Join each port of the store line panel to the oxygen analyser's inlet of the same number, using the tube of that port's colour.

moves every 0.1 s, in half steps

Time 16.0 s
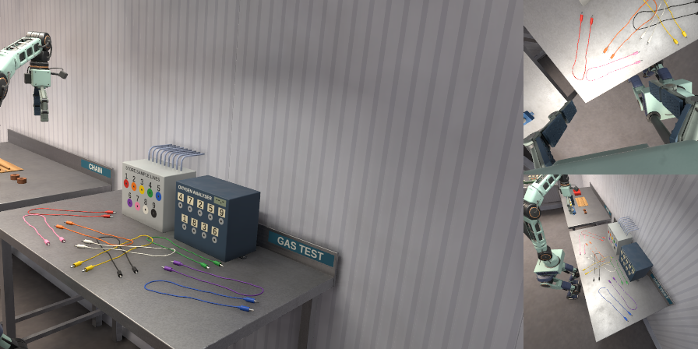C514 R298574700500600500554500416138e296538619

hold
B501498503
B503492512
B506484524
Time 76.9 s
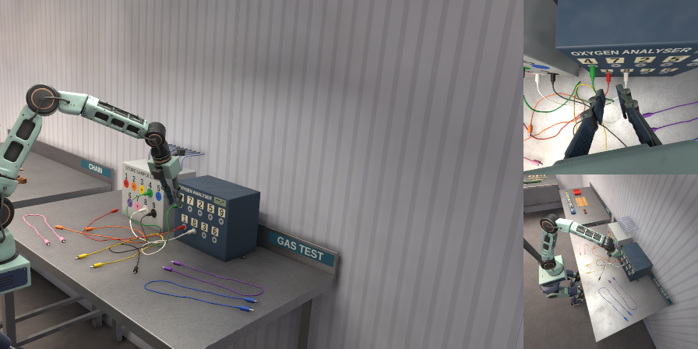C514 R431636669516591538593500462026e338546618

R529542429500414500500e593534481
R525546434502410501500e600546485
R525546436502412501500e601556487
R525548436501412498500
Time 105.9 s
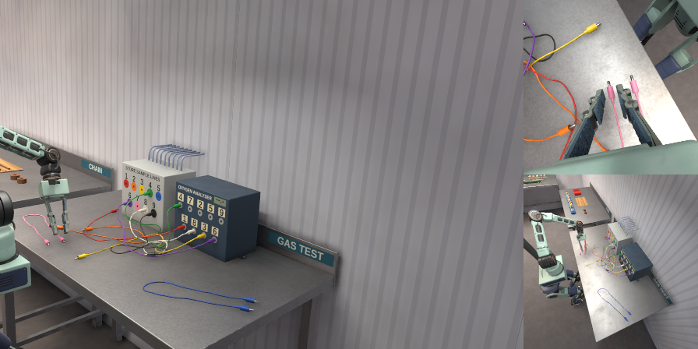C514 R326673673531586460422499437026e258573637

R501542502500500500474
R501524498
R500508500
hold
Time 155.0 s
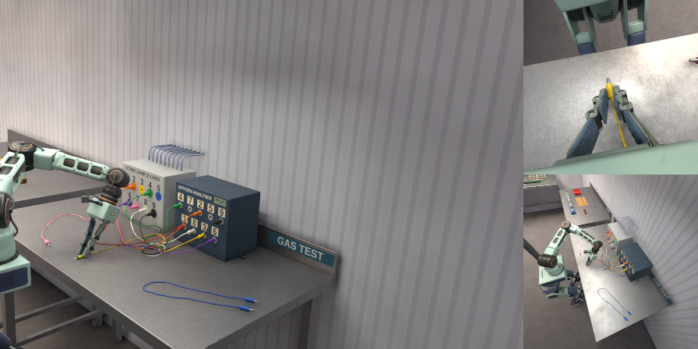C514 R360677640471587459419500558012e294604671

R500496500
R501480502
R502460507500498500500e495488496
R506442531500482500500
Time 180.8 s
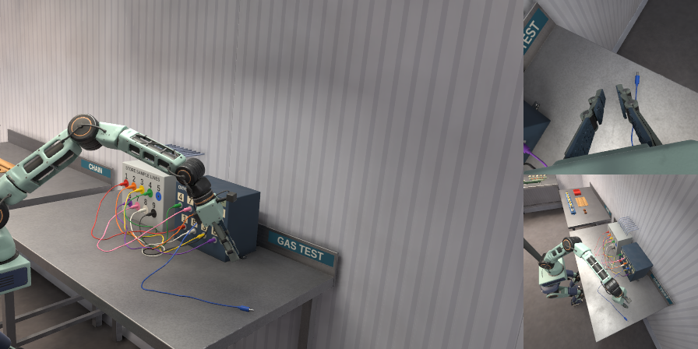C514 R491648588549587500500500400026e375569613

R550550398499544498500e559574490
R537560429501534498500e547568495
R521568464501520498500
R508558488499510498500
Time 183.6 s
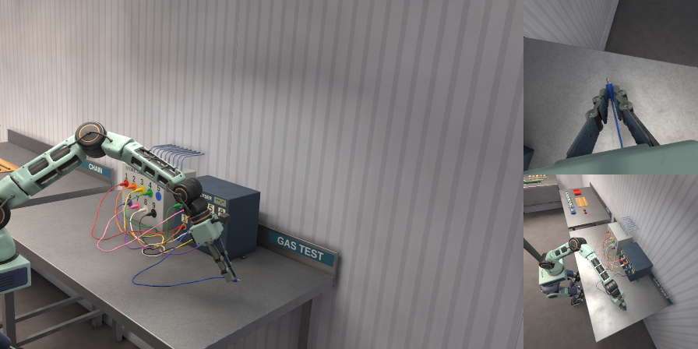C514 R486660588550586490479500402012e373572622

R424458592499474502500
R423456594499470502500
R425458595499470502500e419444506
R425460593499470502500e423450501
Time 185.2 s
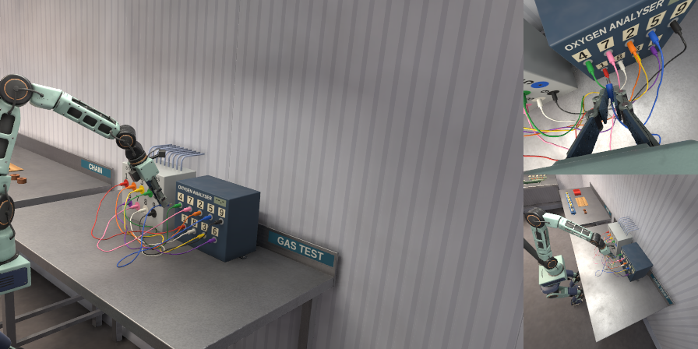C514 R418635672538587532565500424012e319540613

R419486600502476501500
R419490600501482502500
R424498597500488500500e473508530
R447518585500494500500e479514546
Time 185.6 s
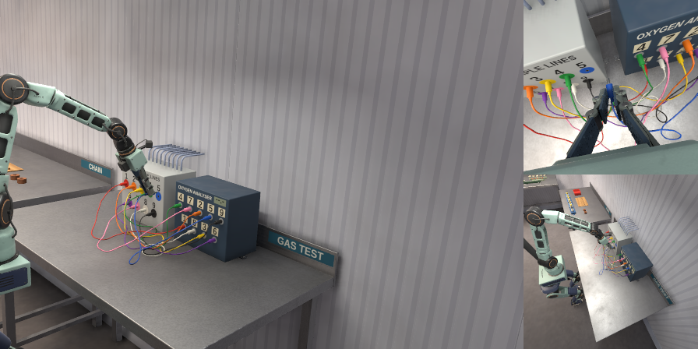C514 R400633693533587537575500434012e313541616

R473538565e491520552
R497542541
R507534521
R509518507
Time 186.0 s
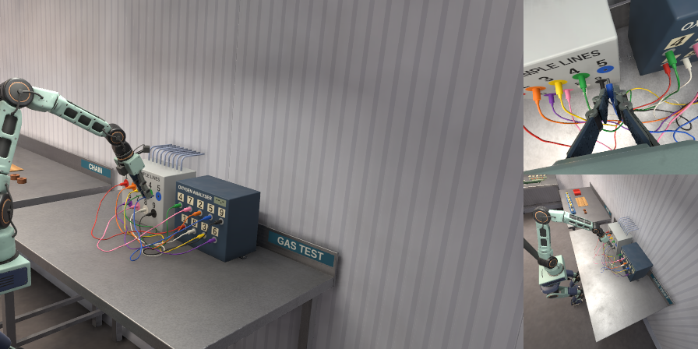C514 R397641703533587537575500434012e313545625

hold
R500500500
hold
hold
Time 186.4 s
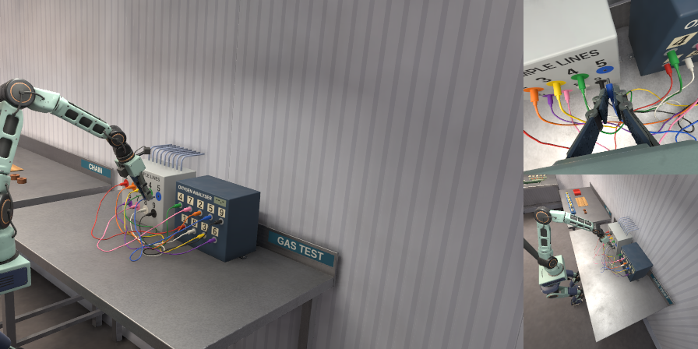C514 R398642703533587538575500434012e314545626

R505500506500498500500
R509500513500496500500
R510502515
R511502513500498500500
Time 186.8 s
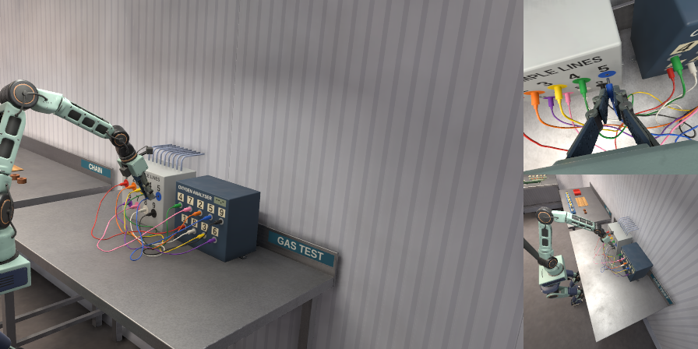C514 R399642706532587538577500436012e315546628

R513500514
R515500515
R520498524
R528500533
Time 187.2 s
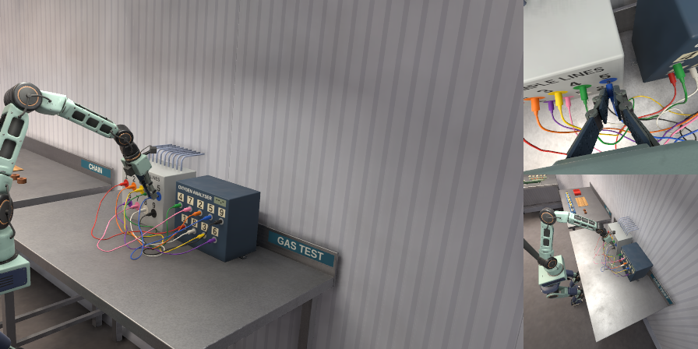C514 R402642709531588537577500436012e317548631

R533500539
R532498540
R533498539
R525498530
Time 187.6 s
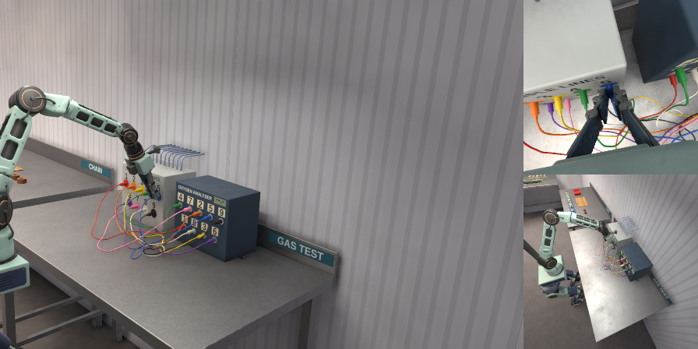C514 R403642710529589535577500436012e319551635

R513498518
R503498505
R498498499
R497498497
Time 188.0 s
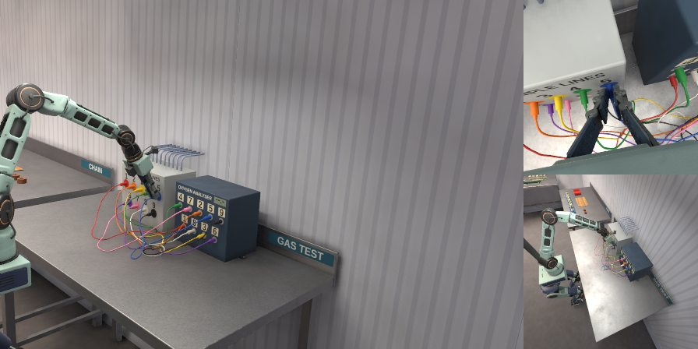C514 R403642710532587538577500436012e318549632

hold
hold
R498496499502500501514
hold
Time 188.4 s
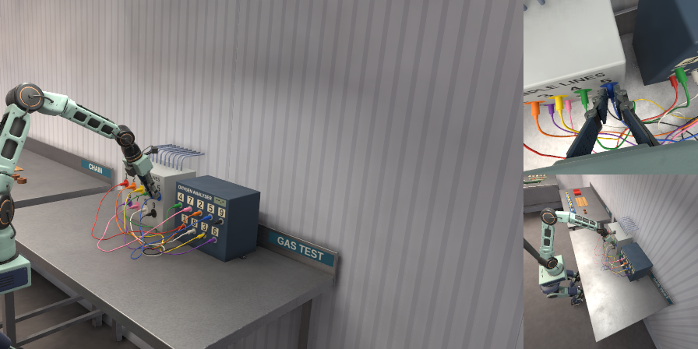C514 R403642710532587538577500436019e318548632

R497498497500500500500
R497498497
R497496497
R497492495
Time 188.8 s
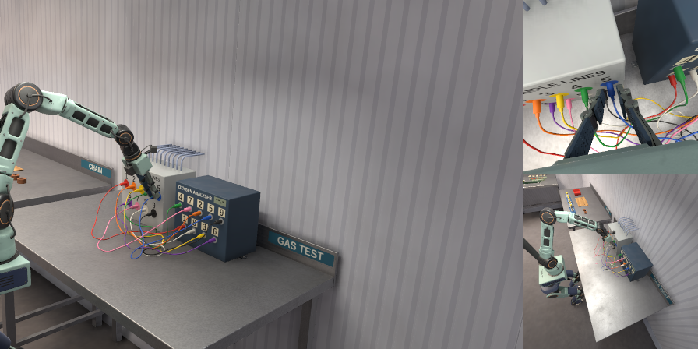C514 R402641709532587538577500436026e317548631

R494486492
R489474487
R474456468e473476457
R456440450
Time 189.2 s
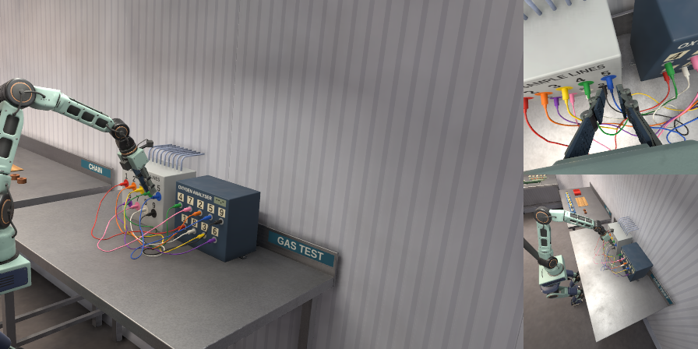C514 R398634704532587538577500436026e314545625

R442440435
R439448428500500500529
R441458431
R446466435498502501500
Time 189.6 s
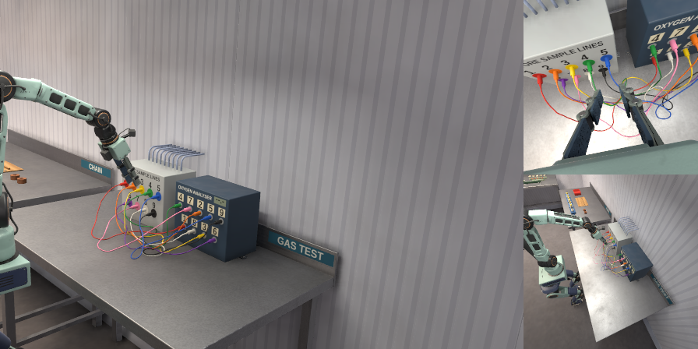C514 R385623689532586539577500436042e312536598

R447470437e566498357
R446464435
R453462439
R465472457
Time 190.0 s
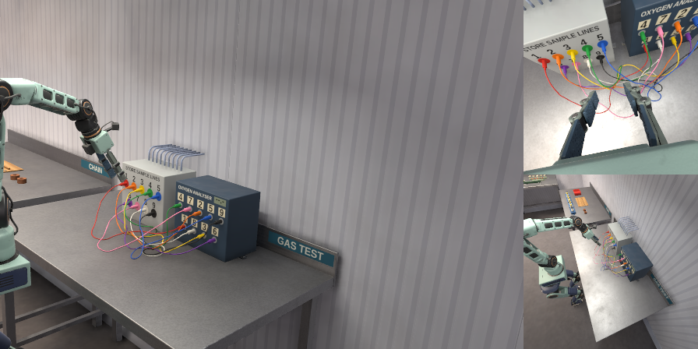C514 R375616676532586539577500436055e324537570

R479486477
R492494491
hold
hold
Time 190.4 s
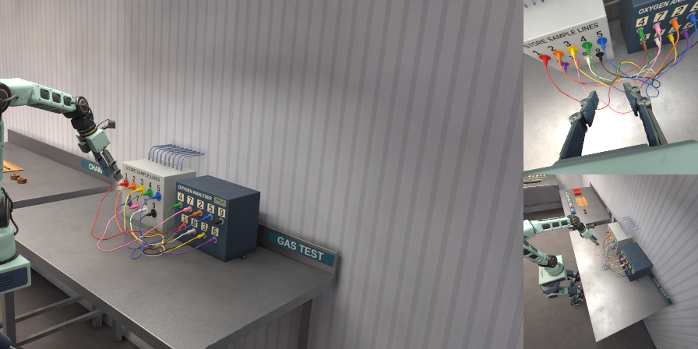C514 R373615674532587538577500436055e325539565

hold
hold
hold
hold
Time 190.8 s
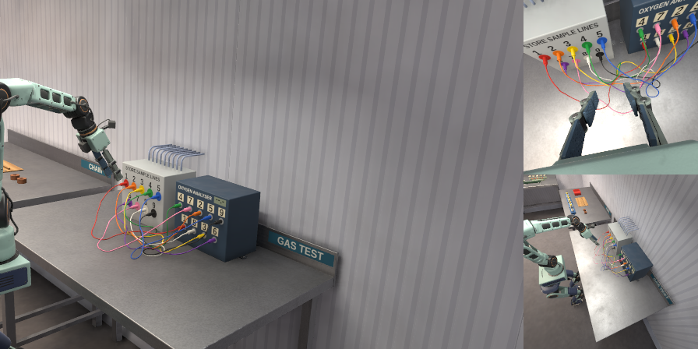C514 R373615674532587538577500436055e325538565

hold
hold
hold
hold
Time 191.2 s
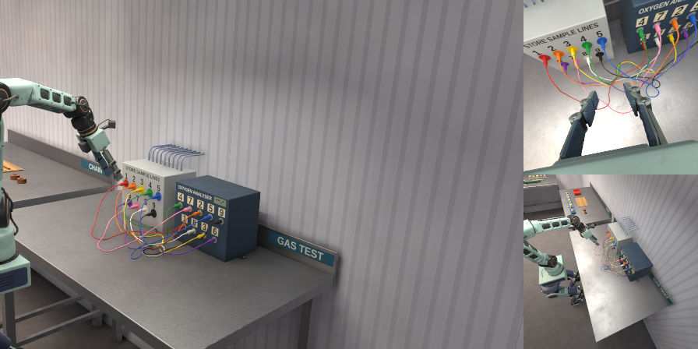C514 R373615674532587538577500436055e325538565

done
